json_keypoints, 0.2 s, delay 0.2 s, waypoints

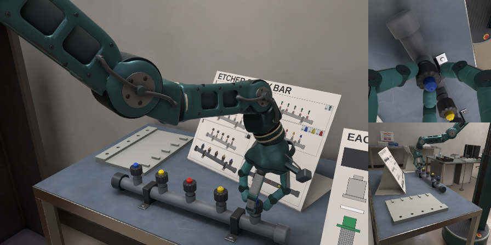R 566 21 90, -22 11 -97, -86 44 25, 33, tips 0 -25 152, 21 12 152, -22 12 152. Base. Camera 120 -509 556, 44 82 -37, 87 -49 -6
{"arm": {"points": [593.0, 7.4, 206.6, 589.4, 9.4, 83.8, 543.6, 32.7, 97.0], "thumb": [0.0, -25.3, 152.5], "index": [21.1, 12.2, 152.4], "middle": [-21.5, 12.4, 152.0]}, "base": [0.0, 0.0, 0.000]}

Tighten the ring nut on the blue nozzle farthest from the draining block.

{"arm": {"points": [571.2, -7.9, 206.9, 569.5, -1.7, 84.8, 563.1, 44.2, 96.5], "thumb": [0.0, -26.5, 152.2], "index": [14.8, 7.9, 152.5], "middle": [-21.4, 11.8, 152.3]}, "base": [-0.2, 0.0, 0.000]}
